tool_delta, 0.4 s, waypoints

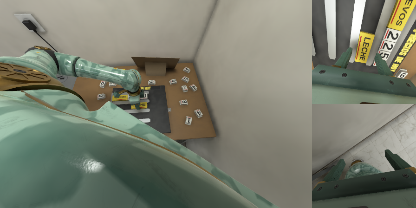R 270 853 -221, 32 92 -24, -31 -13 -94, 110. L -107 552 291, 1 100 0, -7 0 100, 63. Base. Head 32 63. Camera 1415, 0 89 45, 100 0 0

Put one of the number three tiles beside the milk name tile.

R501500499500500500500 L500500498500500502500 B500500500
